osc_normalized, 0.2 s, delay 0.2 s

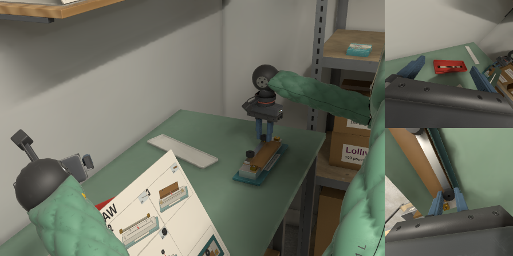R 539 -508 887, -1 0 -100, 98 -20 -1, 27. L 719 270 1129, 58 -72 -38, -70 -68 22, 110. Base. Camera 116 865 1584, 41 -81 -42, -90 -44 -3

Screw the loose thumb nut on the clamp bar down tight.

[0.000, -0.001, 0.005, -0.004, 0.002, -0.001, 0.28, 0.000, 0.000, 0.000, 0.000, 0.000, 0.000, -1.00, 0.000, 0.000, 0.000]
